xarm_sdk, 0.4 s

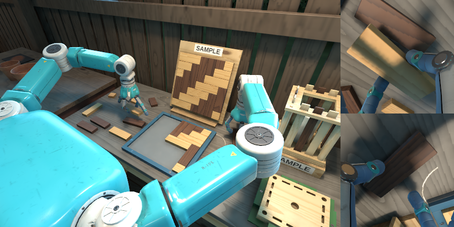R 611 -296 46, 0 0 -100, -37 93 0, 42, tips 0 -28 124, 96 0 108, 0 28 123, -94 0 111. L 462 159 63, -1 1 -100, -100 -1 1, 32, tips 0 22 124, 90 0 113, 0 -23 124, -89 0 114. Base. Camera -4 -446 588, 62 50 -60, 61 -79 -4
right.set_servo_cartesian([611.0, -295.7, 46.1, 179.9, 0.3, -158.3])
right.set_gripper_position(284)
right.move_thumb(0.0, -27.8, 123.6)
right.move_index(95.8, 0.0, 108.4)
right.move_middle(0.0, 27.7, 122.9)
right.move_ring(-93.9, 0.0, 110.6)
left.set_servo_cartesian([461.9, 159.3, 63.4, 179.7, 0.4, -89.2])
left.set_gripper_position(215)
left.move_thumb(0.0, 22.4, 123.8)
left.move_index(90.1, 0.0, 113.4)
left.move_middle(0.0, -22.8, 124.1)
left.move_ring(-89.2, 0.0, 114.2)
base.move(0.0, 0.0, 0.0)

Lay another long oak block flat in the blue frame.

right.set_servo_cartesian([610.9, -295.7, 46.5, 179.8, 0.3, -158.4])
right.set_gripper_position(282)
right.move_thumb(0.0, -27.6, 123.6)
right.move_index(95.0, 0.0, 108.9)
right.move_middle(0.0, 27.2, 122.6)
right.move_ring(-96.9, 0.0, 107.7)
left.set_servo_cartesian([501.0, 62.5, 63.2, 180.1, 0.3, -88.1])
left.set_gripper_position(115)
left.move_thumb(0.0, 18.0, 122.6)
left.move_index(88.5, 0.0, 114.5)
left.move_middle(0.0, -15.8, 121.6)
left.move_ring(-88.2, 0.0, 115.2)
base.move(0.2, 0.0, 0.0)
